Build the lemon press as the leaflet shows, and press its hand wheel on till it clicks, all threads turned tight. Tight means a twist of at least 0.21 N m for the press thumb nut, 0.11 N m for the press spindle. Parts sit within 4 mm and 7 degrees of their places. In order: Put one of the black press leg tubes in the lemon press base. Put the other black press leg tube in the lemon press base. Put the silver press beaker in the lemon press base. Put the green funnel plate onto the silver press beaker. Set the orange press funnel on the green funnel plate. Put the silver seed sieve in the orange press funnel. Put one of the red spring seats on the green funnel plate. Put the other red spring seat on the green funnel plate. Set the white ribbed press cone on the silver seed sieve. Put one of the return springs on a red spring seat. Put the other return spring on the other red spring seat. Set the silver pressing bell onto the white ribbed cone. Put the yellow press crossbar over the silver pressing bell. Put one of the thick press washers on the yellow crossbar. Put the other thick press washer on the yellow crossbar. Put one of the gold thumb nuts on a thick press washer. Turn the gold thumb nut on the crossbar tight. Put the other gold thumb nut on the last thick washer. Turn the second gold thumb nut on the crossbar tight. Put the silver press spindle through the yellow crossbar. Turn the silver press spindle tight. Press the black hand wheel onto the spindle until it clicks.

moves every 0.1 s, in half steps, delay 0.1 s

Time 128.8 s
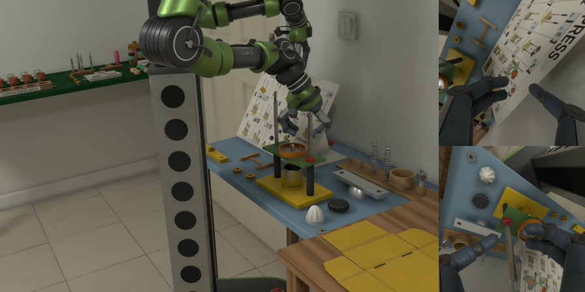C521 R546621584502597525410491543036t500473629i512526630m488526630e470541521 L558598684500600500553500585032t500535643i512487638m488487638e463544671

R498418448463500503500 Lt500502501
R497434453470498504500 Lt500502501i500502501m500502501
R498458469 Lt500502501
R499478484490500503500 Lt500502501i500502501m500502501
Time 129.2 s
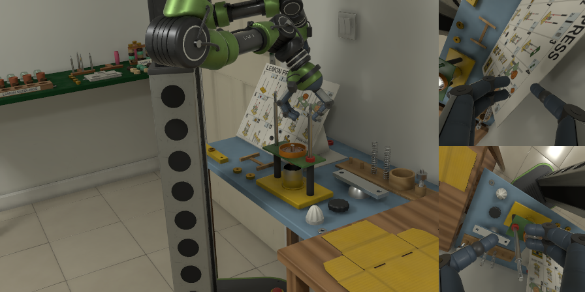C521 R546606576501600503411499545036t500473629i512526630m488526630e474540517 L558598685500600500553500585033t500538644i512489639m488489639e463544671

Lt500502501
R502498499498500501500 Lt500502501i500502501m500502501
Lt500503501
Lt500503501i500502501m500502501
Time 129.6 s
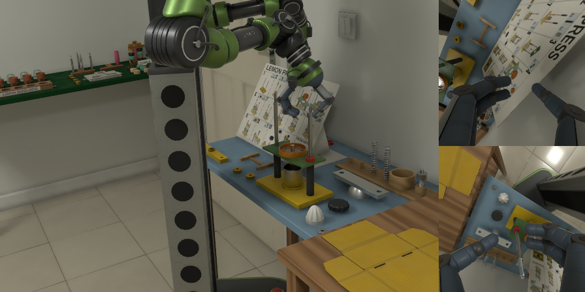C521 R546605574500600500411500545036t500473629i512526630m488526630e473541518 L558598684500600500553500585034t500541646i512491640m488491640e463544671

hold
Lt500503500i500502500m500502500
Lt500503501i500502500m500503500
Li500502500
R501502502 Lt500502501i500502500m500503500
Lt500503500i500503499m500503499
Lt500503500i500503499m500503498
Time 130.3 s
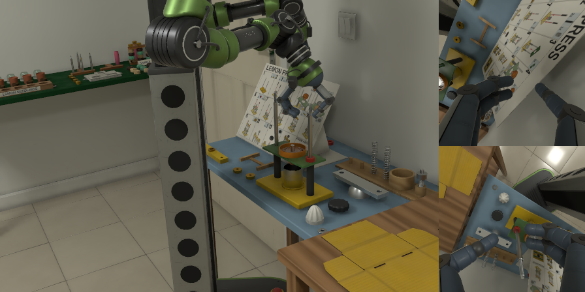C521 R546605574500600500411500545036t500473629i512526630m488526630e474541518 L558598684500600500553500585035t500546647i512494641m488494641e463544671

Lt500503500i500503499m500504498
Li500503499m500503499
Lt500502501
Rt500498502i500502502m500502502 Li500503499m500503499
Rt500488511i500512511m500512511 Lt500502500
Rt500470517i500530517m500529517 Lt500503500i500503499m500503499
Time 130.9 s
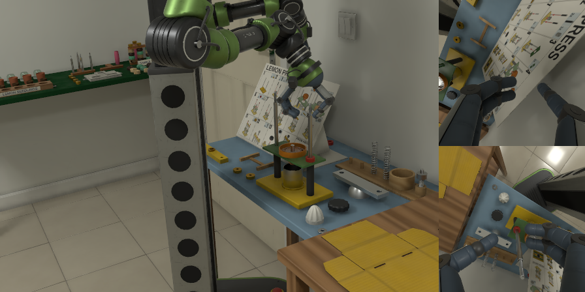C521 R546605574500600500411500545037t500472630i512526631m488526631e474541518 L558598684500600500553500585035t500551648i512498639m488499639e463544671

Rt500460514i500537514m500536514 Lt500503500i500503499m500503499
Rt500466506i500532506m500531506
Lt500502500i500503499m500502499
Rt500491499i500511499m500512499 Lt500502500
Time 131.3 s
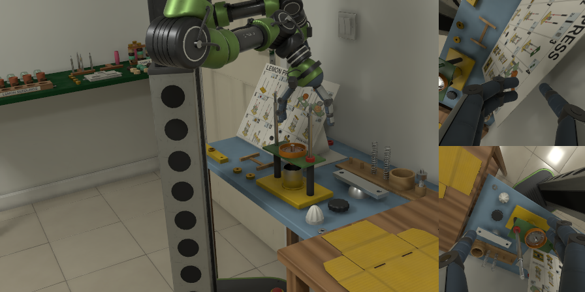C521 R546605574500600500411500545119t500430646i512566648m488565648e474541518 L558598684500600500553500585035t500554648i512502638m488503638e463544671

Lt500502500m500501500
Lt500502500i500501500
Lt500502500 B499498496
Lt500502500 B494491486
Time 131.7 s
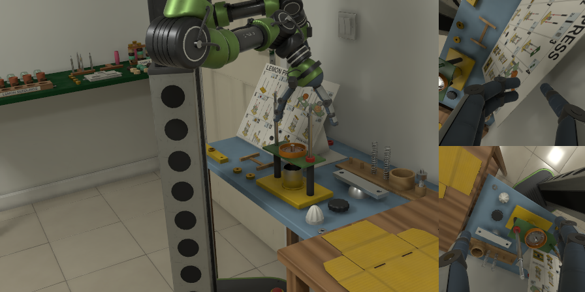C521 R546605574500600500411500545126t500425646i512574647m488574647e474541518 L558598684500600500553500585035t500556648i512504638m488504638e463544671

Lt500502500 B488481470
Lt500502500 B481471455
Lt500502500 B476464443
Lt500502500 B472459434
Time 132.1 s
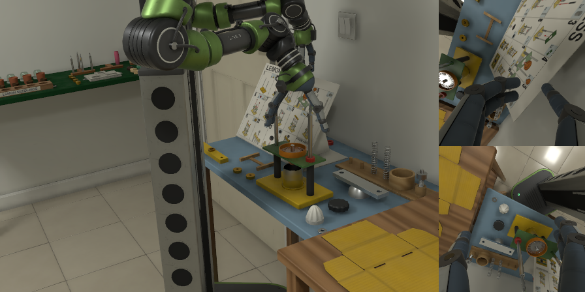C521 R537605562500600500416500554126t500425646i512574647m488574647e461541513 L560599670499600499561501579037t500558648i512504638m488504638e463544667

Lt500502500 B470456428
Lt500502500 B469455427
Lt500502500 B470457430
R502498506 Lt500502500 B473462436
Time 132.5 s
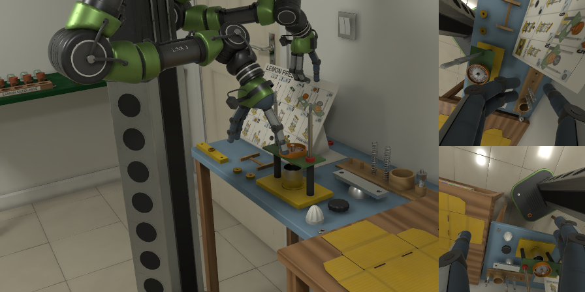C521 R509605535500600500429500570126t500425646i512574647m488574647e428541504 L554598636500600500576500565040t500560648i512504638m488504638e460544654

R502498506 Lt500502500 B477468446
Lt500502500 B483475459
Lt500502500 B490484474
Lt500502500
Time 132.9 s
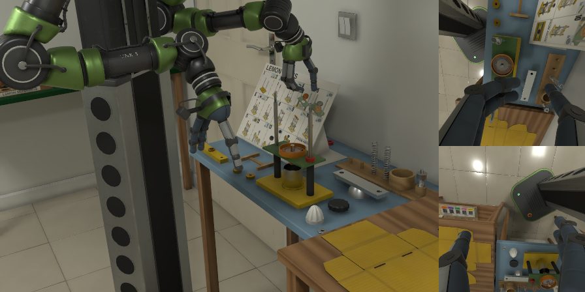C521 R489605522501600500439500579126t500425646i512574647m488574647e400541502 L547598616500600500584500554042t500563648i512504638m488504638e456544645

Lt500502500
Lt500502500
Lt500503500
hold
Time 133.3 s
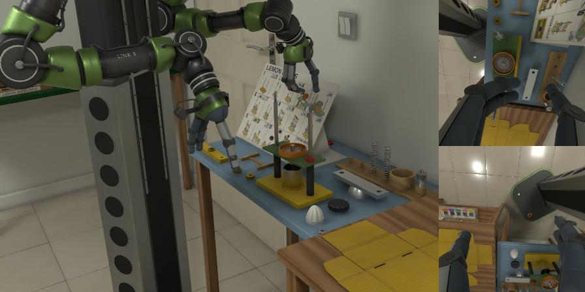C521 R488605521500600500440500580126t500425646i512574647m488574647e398541503 L548599614499600500585500553045t500566648i512504638m488504638e456545644

Lt500503499
Lt500504499
Lt500504499
hold
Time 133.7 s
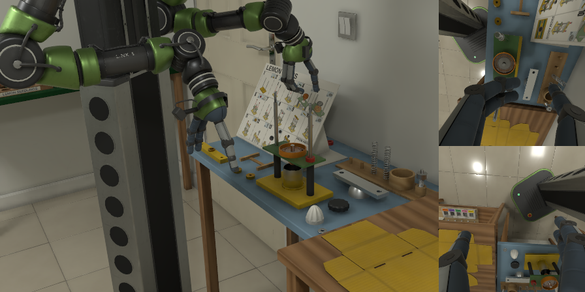C521 R487605521500600500440500580126t500425646i512574647m488574647e397541503 L547598614500600500585500552049t500570647i512504638m488504638e456544645

Lt500503499
Lt500503499
Lt500503499
hold
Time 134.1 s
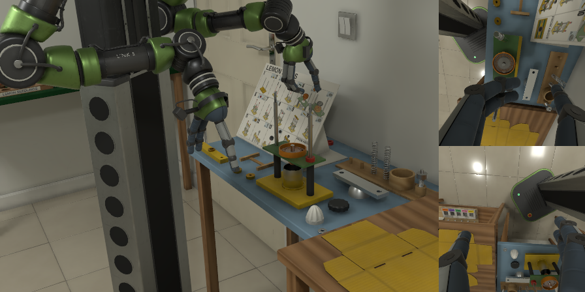C521 R487605521500600500440500580126t500425646i512574647m488574647e397541503 L547599614500600500585500552053t500573646i512504638m488504638e456544645

Rt500501500i500499500m500499500
Rt500510500i500491500m500490500 L515514499503496503500
Rt500512500i500488500m500488500 L537538498507492508500
Rt500511499i500489499m500489499 L565568500509486516500
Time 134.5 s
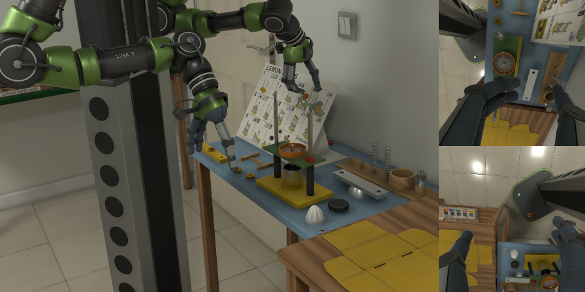C521 R487605521500600500440500580122t500430646i512568647m488568647e397541503 L548599614499600501585500553054t500575646i512504638m488504638e457545644

Rt500510499i500489499m500490499 L586590506509482522500
Rt500511500i500489500m500489500 L600600518506480525500
Rt500512500i500487500m500488500 L604604529502478525500
Rt500512500i500487500m500488500 L604604542497476524500
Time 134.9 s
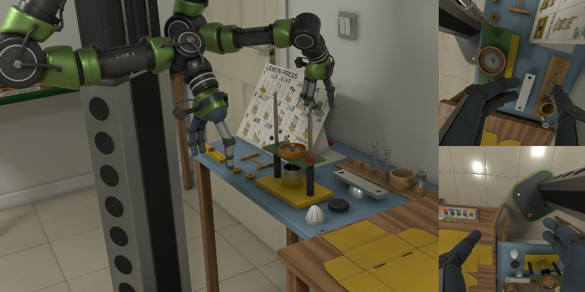C521 R487605521500600500440500580098t500442646i512556646m488557646e397541502 L559611615489599504580506560054t500575646i512504638m488504638e471553633

Rt500511500i500488500m500488500 L602602549495476523500
Rt500512500i500495500m500489500 L602600555490476522500
Rt500505500i500495500m500495500 L603600557487474519500
Rt500505500i500495500m500495500 L598600561487474517500
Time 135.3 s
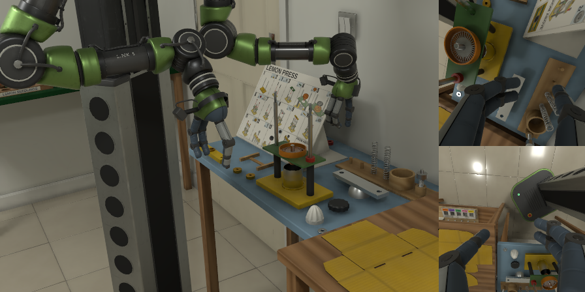C521 R487605521500600500440500580068t500458646i512543646m488541647e397541502 L577630622473596498568520571054t500575646i512504638m488504638e493559622

Ri500496500m500498500 L594598562486474515500
Rt500506499i500495500m500495500 L580590566485474513500
Rt500502500i500498500m500498500 L567580571484472509500
Rt500499500i500499500m500499500 L547566575482472504500
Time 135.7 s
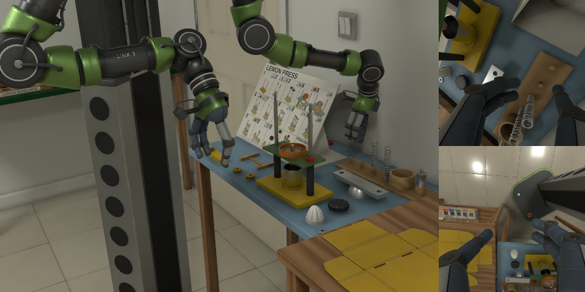C521 R487605521500600500440500580059t500462645i512538646m488538647e397541503 L592646632465593485554532577054t500575646i512504638m488504638e518558622

Rt500498500m500501500 L530550579482470497500
L513536578484472495500
L499524574485474492500
L491516570487478492500
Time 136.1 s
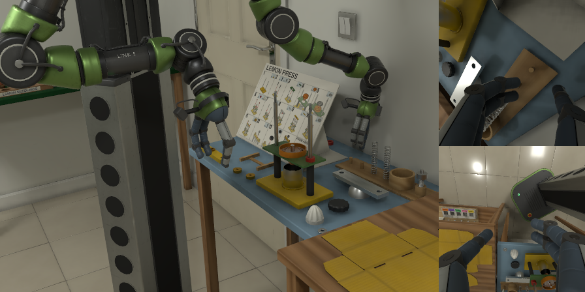C521 R487605521500600500440500580060t500461645i512537646m488538647e397541502 L598654644469590471542541581054t500575646i512504638m488504638e534553628

L484512568489480491500
L480510568492484490500
L477512564494488494500
L475512561494490494500
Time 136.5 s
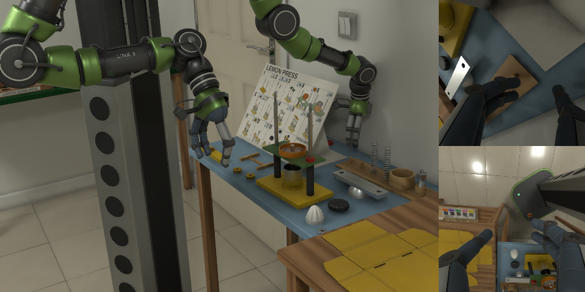C521 R487605521500600500440500580060t500461645i512537646m488538647e397541503 L596656655477590462535544583054t500575646i512504638m488504638e535552634

L477508558494488496500
L476504554492486496500
L478500549492484496500
L479496545492482494500
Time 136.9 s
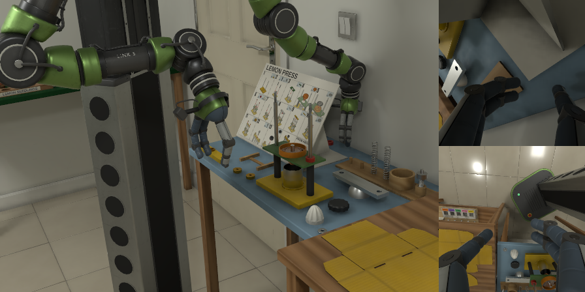C521 R487605521500600500440500580060t500461645i512537646m488538647e397541503 L593658663481589458531546583054t500575646i512504638m488504638e535551639

L482496542492480494500
L483496539494480496500
L485496537495480497500
L486496536497480497500
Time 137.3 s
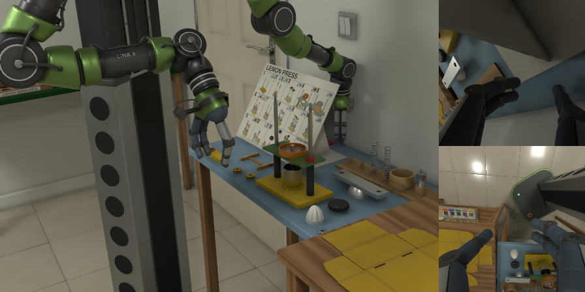C521 R487605521500600500440500580060t500461645i512537646m488538647e397541503 L590657670488587452524549584054t500575646i512504638m488504638e533551643

L488498535497478497500
L490498535499478498500
L492498534500476500500
L492498532500476500500
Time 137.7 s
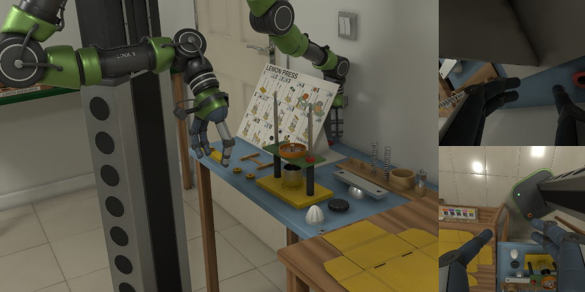C521 R487605521500600500440500580060t500461645i512537646m488538647e397541503 L588657676496586449513551585054t500575646i512504638m488504638e533550646

L493500530502476499500
L493500525502478499500
L495500523503482501500
L497498516503488501500
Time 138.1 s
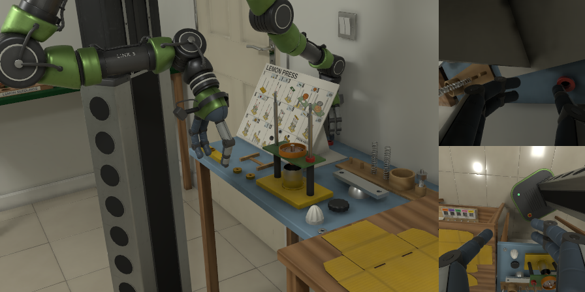C521 R487605521500600500440500580060t500461645i512537646m488538647e397541503 L587657681503586450502550586054t500575646i512504638m488504638e533550648

hold
hold
L498498501500498500500
hold
hold
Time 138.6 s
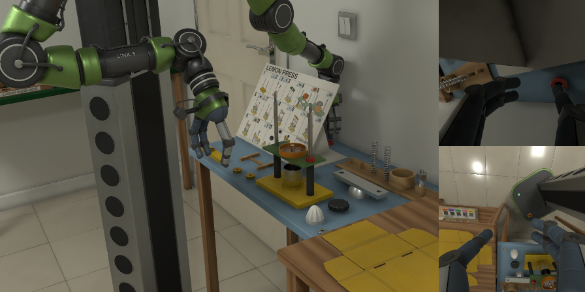C521 R487605521500600500440500580060t500461645i512537646m488538647e397541503 L587657683504587451498549587054t500575646i512504638m488504638e533549649

hold
hold
R497500499
R495500497 L497498499
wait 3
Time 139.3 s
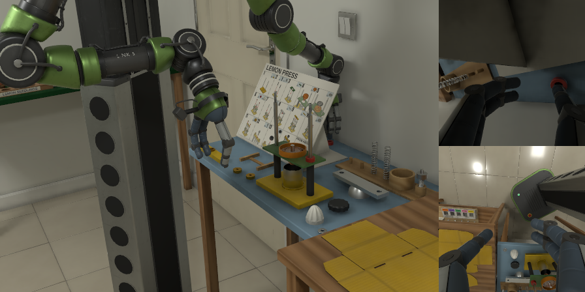C521 R487605521500600500440500580060t500461645i512537646m488538647e397541502 L587657683505587451498550587054t500575646i512504638m488504638e533549649

hold
L499502498
L499508498
L499512498
L497514499
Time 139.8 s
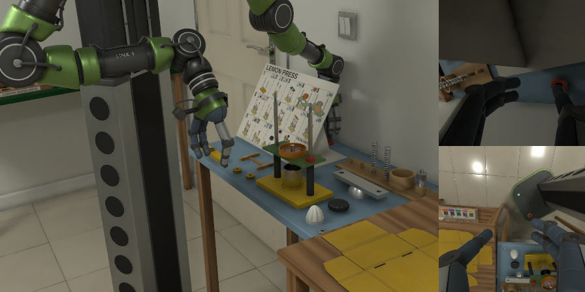C521 R487605521500600500440500580060t500461645i512537646m488538647e397540502 L587657683505587451498550587054t500575646i512504638m488504638e533549649

hold
hold
hold
Lt500501500
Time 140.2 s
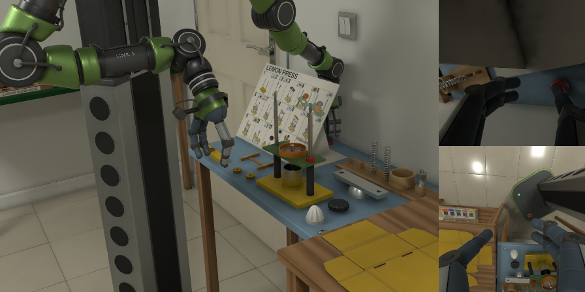C521 R487605521500600500440500580060t500461645i512537646m488538647e397540502 L587660682505587451498550587054t500575646i512504638m488504638e534548650

hold
Lt500502500
Lt500501499
Lt500502499
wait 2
L500500500
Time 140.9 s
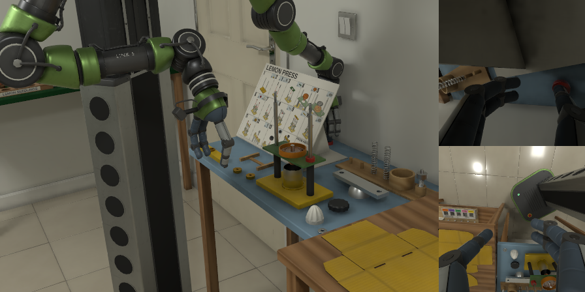C521 R487605521500600500440500580060t500461645i512537646m488538647e397540502 L587660682505587451498549587056t500577645i512504638m488504638e534548650

hold
L501500496497504499500
L499500485497512499500
L502500474497520499500
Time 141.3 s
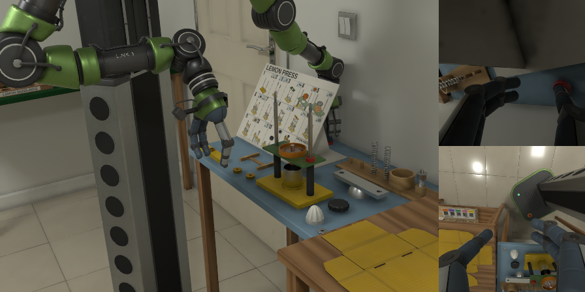C521 R487605521500600500440500580060t500461645i512537646m488538647e397540502 L587660682505587451498549587057t500577645i512504638m488504638e535548651

L503500463497528499500
L505500456497530499500
L506500454498532501500
L508500453499530503500
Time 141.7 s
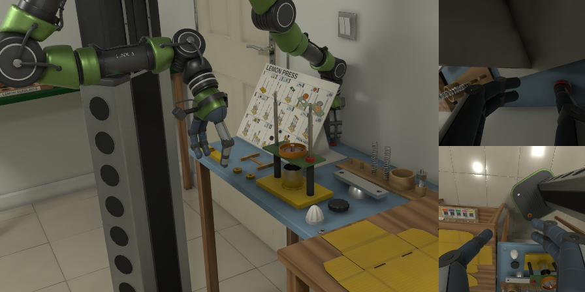C521 R487605521500600500440500580060t500461645i512537646m488538647e397540502 L588660679500587450507550586057t500578645i512504638m488504638e534549648

L511502455501528504500
L512502454503526503500
L514502453506524504500
L514502453506522504500
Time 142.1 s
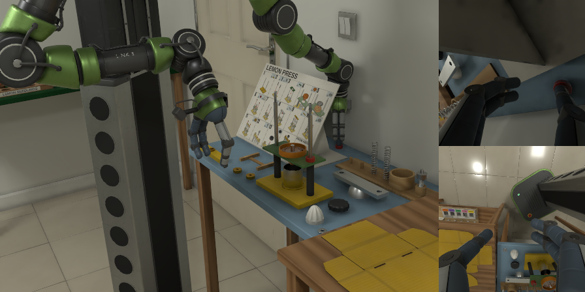C521 R487605521500600500440500580060t500461645i512537646m488538647e397540502 L589660671490587452522549584057t500578645i512504638m488504638e535550645

L514502453508520506500
L515502455508520506500
L517502457510518505500
L517502457512516505500
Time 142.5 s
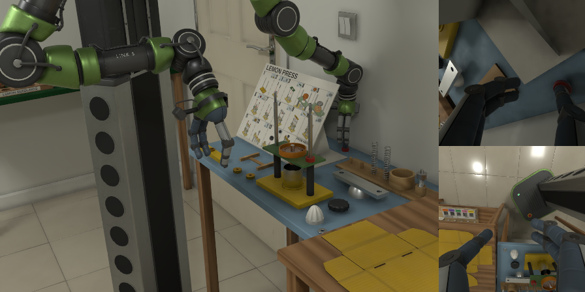C521 R487605521500600500440500580060t500461645i512537646m488538647e397540502 L591660665483588457529547584057t500578645i512504638m488504638e536550640

L517504457512514505500
L517504457514512504500t500501499
L518504458514510504500
L519506460516510503500
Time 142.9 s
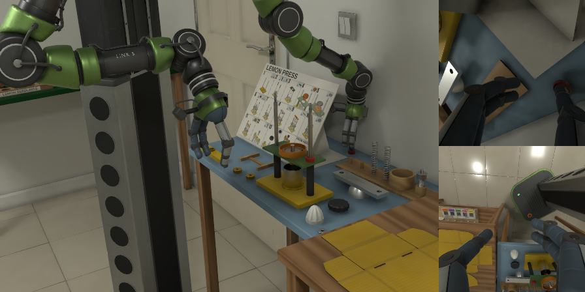C521 R487605521500600500440500580060t500461645i512537646m488538647e397540502 L594661658477591465535542584057t500578645i512504638m488504638e538550636

L516506465514508504500
L512506473511506503500
L507504483
hold
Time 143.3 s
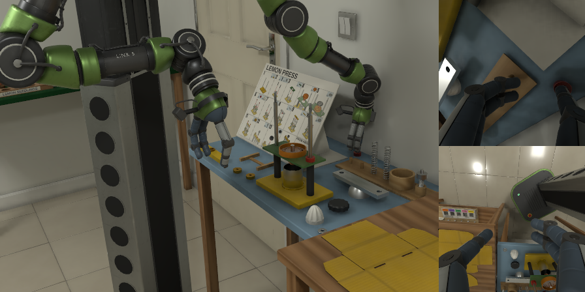C521 R487605521500600500440500580060t500461645i512537646m488538647e397540502 L597662652472593474539535585058t500579644i512504638m488504638e542549633

hold
hold
hold
hold
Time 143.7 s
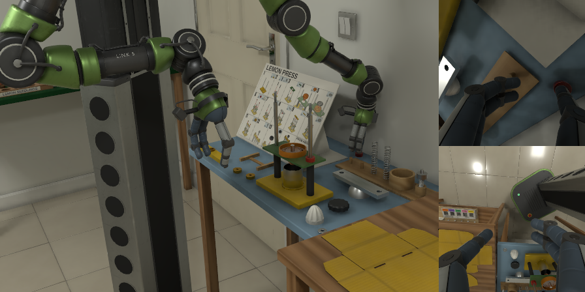C521 R487605521500600500440500580060t500461645i512537646m488538647e397540502 L598662651472593476540534585058t500579644i512504638m488504638e543549632

L498478501t500488502i500478496m500478496
L500462500501498497500t500484502i500470493m500470493
R498498501 L506460498504488492500t500485501
L511474496506478487500t500488500
L518490496509470482500t500489500
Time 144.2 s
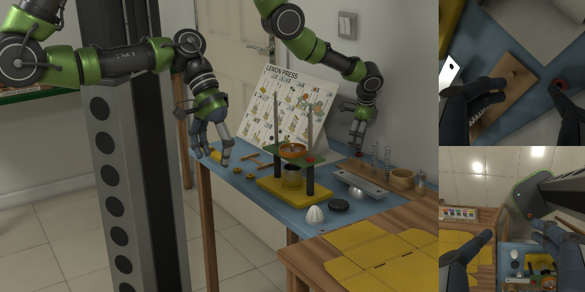C521 R487605521500600500440500580060t500461645i512537646m488538647e397540502 L599658651474593476539533586067t500564646i512480632m488481632e537551631

L520500498511466482500t500488500
L521504500513464481500t500488500
L520504502515464482500t500489497
L516504505515462482500t500488492
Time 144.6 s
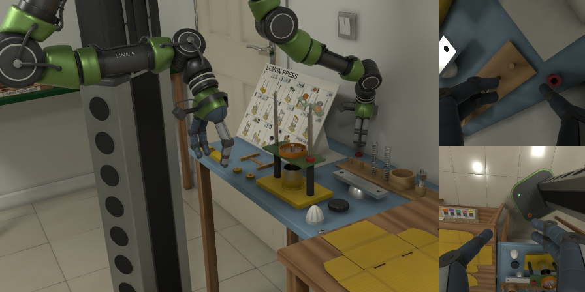C521 R487605521500600500440500580060t500461645i512537646m488538647e397540502 L602658650487597478526525593060t500551646i512474631m488474631e534553629

L515502508516462484500t500487487
L512500511516462484500t500488487
L511498515517462486500t500489491
R498500501 L507496521517462488500t500501501i500501499m500501499
